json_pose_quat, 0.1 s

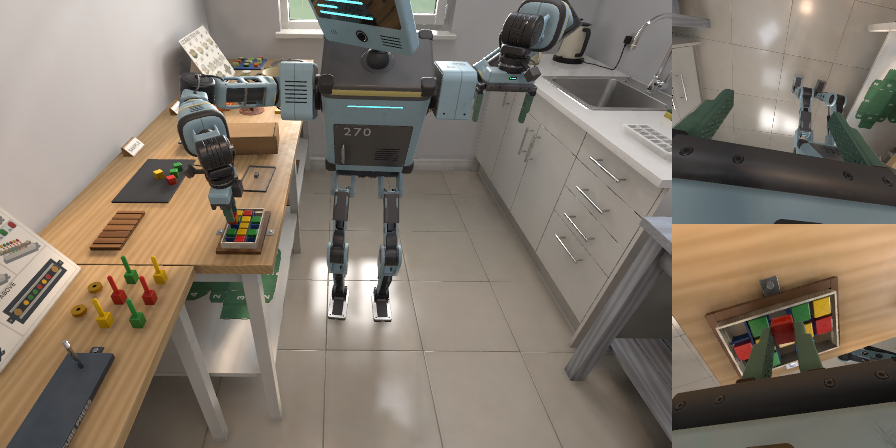R 505 -385 72, -21 -2 -98, -98 -5 21, 24. L 332 320 299, 0 0 -100, 0 -100 0, 110. Base. Camera 1331 -51 675, -80 -5 -60, -6 100 1
{"right": {"position": [0.505, -0.385, 0.072], "rotation": [0.080, 0.721, -0.684, -0.071], "gripper": 0.024}, "left": {"position": [0.332, 0.320, 0.299], "rotation": [0.000, -1.000, 0.000, 0.000], "gripper": 0.110}, "base": [0.000, 0.000, 0.000]}

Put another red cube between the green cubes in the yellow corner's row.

{"right": {"position": [0.505, -0.385, 0.069], "rotation": [0.080, 0.724, -0.681, -0.070], "gripper": 0.022}}
